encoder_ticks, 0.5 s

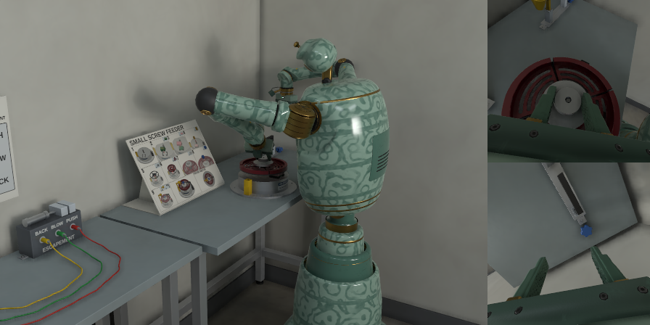R joints 137 61 -140 81 -98 93 -89, 512 -481 187, 0 0 -100, 95 -31 0, 69. L joints -62 147 49 140 29 -31 -98, 354 7 133, 20 -70 -68, -96 -27 -1, 41. Torso joints 284. Base. Camera -764 1918 784, 51 -81 -29, -84 -54 0
3609,2737,455,2969,937,3104,1031,69,1344,3716,2606,3637,2373,1694,932,41,284,0,0,2048

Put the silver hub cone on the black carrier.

3609,2737,455,2969,937,3104,1031,69,1314,3716,2605,3626,2350,1686,933,31,284,0,0,2048
